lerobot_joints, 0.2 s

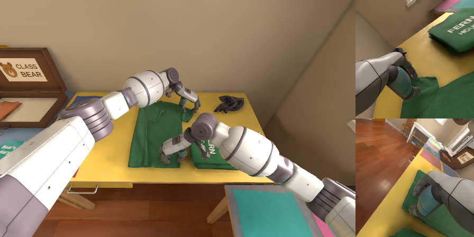R joints 58 35 -55 114 66 -69 -32, 526 19 777, 0 0 -100, 0 100 0, 33, tips 21 32 153, 30 85 154, 6 84 154. L joints 90 12 -75 48 100 -62 -65, 851 -68 775, -1 0 -100, 0 100 0, 32, tips 21 -32 153, 30 -84 155, 6 -85 154. Torso joints 465. Base. Head 0 48. Camera 203 0 1423, 67 0 -74, 0 -100 0
{"right_j1.pos": 57.6, "right_j2.pos": 35.1, "right_j3.pos": -55.4, "right_j4.pos": 113.7, "right_j5.pos": 66.2, "right_j6.pos": -69.0, "right_j7.pos": -31.7, "right_grip.pos": 27, "right_thumb_x.pos": 21.5, "right_thumb_y.pos": 31.6, "right_thumb_z.pos": 153.2, "right_index_x.pos": 29.8, "right_index_y.pos": 84.5, "right_index_z.pos": 154.4, "right_middle_x.pos": 5.8, "right_middle_y.pos": 84.5, "right_middle_z.pos": 154.3, "left_j1.pos": 90.2, "left_j2.pos": 11.6, "left_j3.pos": -75.3, "left_j4.pos": 48.2, "left_j5.pos": 100.0, "left_j6.pos": -62.2, "left_j7.pos": -65.5, "left_grip.pos": 27, "left_thumb_x.pos": 21.4, "left_thumb_y.pos": -31.9, "left_thumb_z.pos": 153.0, "left_index_x.pos": 29.8, "left_index_y.pos": -84.3, "left_index_z.pos": 154.5, "left_middle_x.pos": 5.9, "left_middle_y.pos": -84.7, "left_middle_z.pos": 154.3, "t1.pos": 465.1, "forward.pos": 0.0, "left.pos": 0.0, "turn_left.pos": 0.0, "pan.pos": 0.1, "tilt.pos": 48.0}

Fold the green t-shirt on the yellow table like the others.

{"right_j1.pos": 56.7, "right_j2.pos": 35.0, "right_j3.pos": -55.8, "right_j4.pos": 112.6, "right_j5.pos": 65.6, "right_j6.pos": -67.9, "right_j7.pos": -32.8, "right_grip.pos": 27, "right_thumb_x.pos": 21.5, "right_thumb_y.pos": 31.2, "right_thumb_z.pos": 153.2, "right_index_x.pos": 29.8, "right_index_y.pos": 85.1, "right_index_z.pos": 154.5, "right_middle_x.pos": 5.9, "right_middle_y.pos": 84.4, "right_middle_z.pos": 154.6, "left_j1.pos": 89.3, "left_j2.pos": 10.8, "left_j3.pos": -75.0, "left_j4.pos": 46.6, "left_j5.pos": 99.7, "left_j6.pos": -61.7, "left_j7.pos": -66.9, "left_grip.pos": 27, "left_thumb_x.pos": 21.4, "left_thumb_y.pos": -31.6, "left_thumb_z.pos": 153.4, "left_index_x.pos": 29.8, "left_index_y.pos": -84.6, "left_index_z.pos": 154.3, "left_middle_x.pos": 5.9, "left_middle_y.pos": -84.9, "left_middle_z.pos": 154.4, "t1.pos": 465.1, "forward.pos": 0.0, "left.pos": 0.0, "turn_left.pos": 0.0, "pan.pos": 0.2, "tilt.pos": 48.0}
